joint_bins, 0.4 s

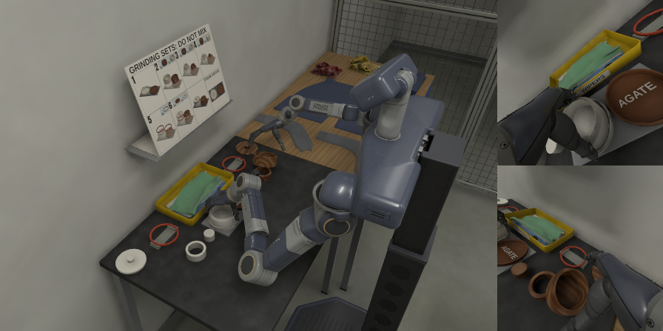R joints 67 70 -87 66 105 -56 -21, 555 -335 91, -12 39 -91, 96 28 0, 96, tips 15 -28 114, 21 121 115, 4 122 116, -13 122 112, -29 118 91. L joints 25 41 -73 90 11 -78 52, 534 54 43, 1 0 -100, -100 0 -1, 96, tips 14 12 123, 22 -103 124, 4 -103 126, -12 -99 122, -28 -100 104. Torso joints 604. Base. Camera -92 982 1170, 38 -68 -63, -87 -49 1

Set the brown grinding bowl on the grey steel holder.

128 128 128 128 128 128 128 255 128 128 128 128 128 128 128 128 128 128 128 128 128 128 128 128 128 128 129 128 127 128 225 129 128 128 127 128 128 128 128 128 128 128 128 128 128 128 128 128 128 128
